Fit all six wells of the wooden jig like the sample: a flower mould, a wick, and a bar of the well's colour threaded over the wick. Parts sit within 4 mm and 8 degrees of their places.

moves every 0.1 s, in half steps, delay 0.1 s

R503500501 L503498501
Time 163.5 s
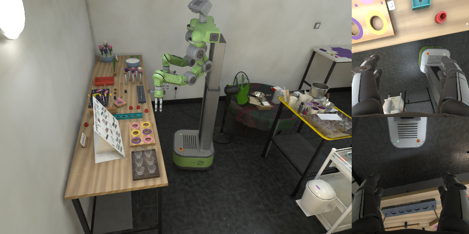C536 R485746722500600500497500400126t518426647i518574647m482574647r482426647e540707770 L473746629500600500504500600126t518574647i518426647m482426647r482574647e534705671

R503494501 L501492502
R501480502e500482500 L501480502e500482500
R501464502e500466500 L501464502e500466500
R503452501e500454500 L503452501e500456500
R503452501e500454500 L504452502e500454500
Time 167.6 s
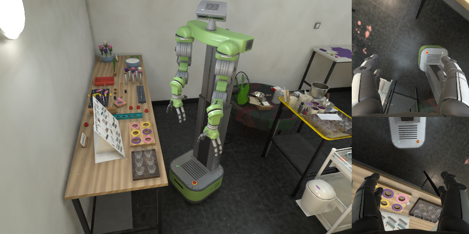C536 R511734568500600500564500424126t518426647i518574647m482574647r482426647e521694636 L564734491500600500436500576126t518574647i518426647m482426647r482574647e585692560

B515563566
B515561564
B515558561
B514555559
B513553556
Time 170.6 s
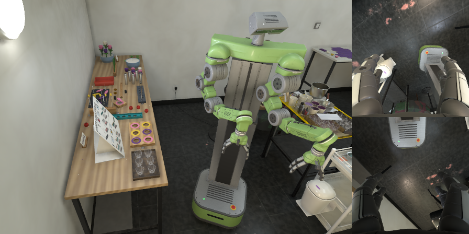C536 R588734484500600501593500463110t518437647i518563647m482563647r482437647e564695553 L679734450500600500405500532126t518574647i518426647m482426647r482574647e657692520

R421506462498516501500t500505500i500489500m500489500r500511500
R407508463498518501500t500505500i500489500m500489500r500511500
R401508467498520501500t500506500i500489500m500489500r500511500
R399508472498520501500t500507500i500489500m500489500r500511500
R398508478498518501500t500508500i500489500m500489500r500511500e482492480 Le500502500
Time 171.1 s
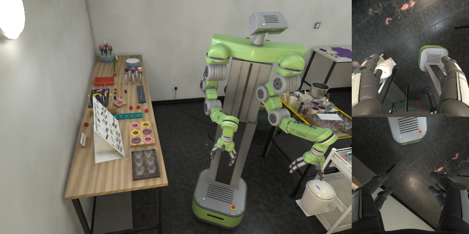C536 R565736474501600500585499448084t518447647i518547647m482547647r482453647e561696547 L679734450500600500405500532126t518574647i518426647m482426647r482574647e657692520

R394508484499518503500t500509500i500489500m500489500r500511500
R391508491499520503500t500509500i500489500m500489500r500511500
R393508499499520503500t500509500i500495500m500495500r500505500
R394506503498518501500t500509500i500495500m500495500r500505500
R394508512498518501500t500503499i500498499m500498499r500502499
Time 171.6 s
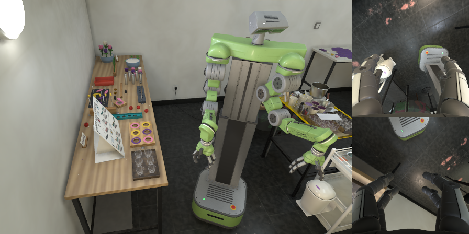C536 R537739470501600500575500434057t518460647i518533647m482533647r482467647e555696542 L679734450500600500405500532126t518574647i518426647m482426647r482574647e658693520

R394508519499518503500t500509498i500483496m500483496r500517496
R396508527499518503500t500502500i500499500m500499500r500501500
R399508532499518503500t500505501
R401508540501516502500t500502501e468510497
R402508547501516502500t500502500e468510500
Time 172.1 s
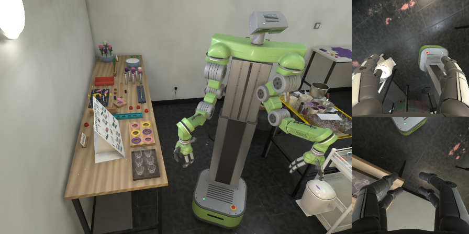C536 R509741476501600500563499422045t518468647i518529647m482529647r482471647e547697540 L679734450500600500405500532126t518574647i518426647m482426647r482574647e658693520

R405508552499518503500e469508506
R411506558499518503500e470506508 Le501498497
R416508566501516502500
R421508571501516502500
R427508578501518502500
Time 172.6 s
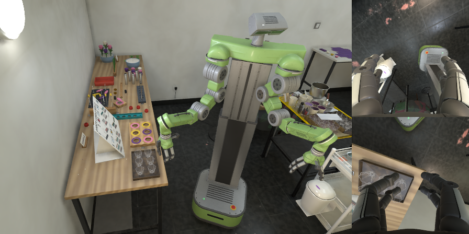C536 R484744491501600500550500414046t518469647i518531647m482531647r482469647e538698543 L679734450500600500405500532126t518574647i518426647m482426647r482574647e658693520

R433508580501516502500
R443512581501516502500
R451514576501514502500
R462516570501512502500
R470516561501510502500
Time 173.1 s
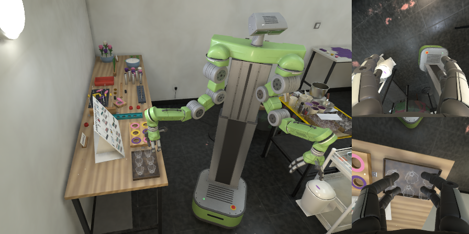C536 R468748512501600500537500407046t518469647i518531647m482531647r482469647e534700548 L679734450500600500405500532126t518574647i518426647m482426647r482574647e658693520

R480518550501508502500
R485518538500506500500
R493518527500504500500
R496514516501504502500
R500508507
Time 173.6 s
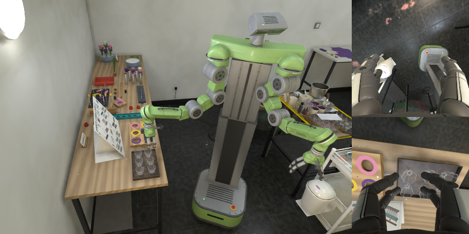C536 R463753522500600500531500405046t518469647i518531647m482531647r482469647e533702551 L679734450500600500405500532126t518574647i518426647m482426647r482574647e658693520

hold
hold
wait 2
R502498503
hold
hold
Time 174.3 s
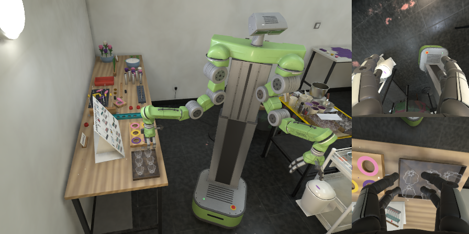C536 R463753523500600500531500405046t518469647i518531647m482531647r482469647e533703551 L679734450500600500405500532126t518574647i518426647m482426647r482574647e658693520

hold
R497504499
R492512498
R487522498
R487530498
R490538499
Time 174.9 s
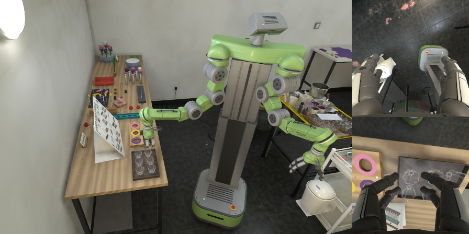C536 R460758522500600500531500405046t518469647i518531647m482531647r482469647e531704550 L679734450500600500405500532126t518574647i518426647m482426647r482574647e658693520

R495540499
R498536501
R501530502
R503522501
R503514501
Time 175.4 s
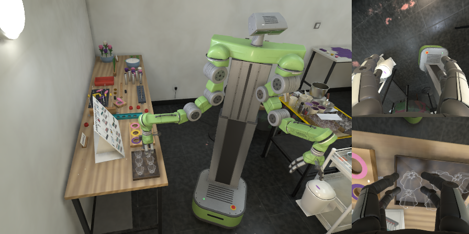C536 R459767522500600500531500405046t518469647i518531647m482531647r482469647e531706550 L679734450500600500405500532126t518574647i518426647m482426647r482574647e658693520

R501506502
hold
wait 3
R502500499t500505500i500495500m500495500r500505500
R502500496
Rt500505500i500494500m500494500r500506500
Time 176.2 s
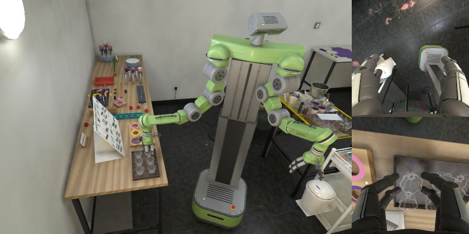C536 R459769521500600500531500405042t518471647i518529647m482529647r482471647e531707550 L679734450500600500405500532126t518574647i518426647m482426647r482574647e658693520

Rt500505500i500494500m500494500r500506500
Rt500505500i500494500m500494500r500506500
Rt500505500i500494500m500494500r500506500
Rt500505500i500494500m500499500r500502500
Rt500502499i500496498m500495498r500505498
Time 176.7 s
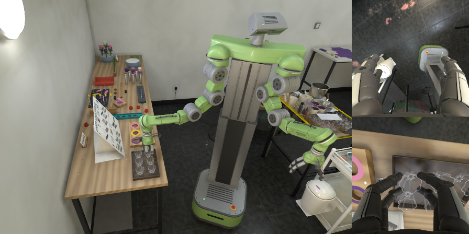C536 R459768521500600500531500405028t518478647i518522647m482522647r482478647e531707550 L679734450500600500405500532126t518574647i518426647m482426647r482574647e658693520

hold
Ri500497498
Rr500504499
Ri500498500m500497499
hold
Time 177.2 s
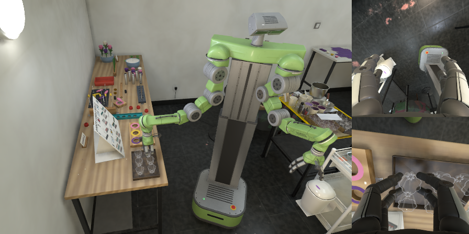C536 R459769521500600500531500405027t518478646i518521646m482521646r482478647e531707550 L679734450500600500405500532126t518574647i518426647m482426647r482574647e658693520

hold
R501486502
R501470502
R503454501
R501442502
